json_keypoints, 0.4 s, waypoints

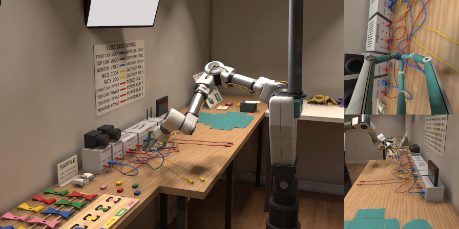R 675 -127 82, 61 -41 -68, -56 39 -73, 7, tips 0 -16 201, 6 2 199, -7 3 200. Base. Camera -146 1704 717, 35 -91 -22, -93 -36 0
{"arm": {"points": [601.6, -77.8, 163.2, 682.0, -132.6, 91.8, 667.0, -122.1, 71.9], "thumb": [0.0, -16.0, 200.7], "index": [5.9, 1.6, 198.5], "middle": [-7.0, 2.6, 200.2]}, "base": [0.0, 0.0, 0.000]}

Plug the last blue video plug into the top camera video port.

{"arm": {"points": [641.4, -113.8, 98.2, 753.4, -115.8, 53.8, 744.5, -115.5, 35.9], "thumb": [0.0, -10.3, 199.2], "index": [4.2, 1.0, 198.3], "middle": [-2.1, -4.7, 197.6]}, "base": [-0.1, -0.3, 0.000]}
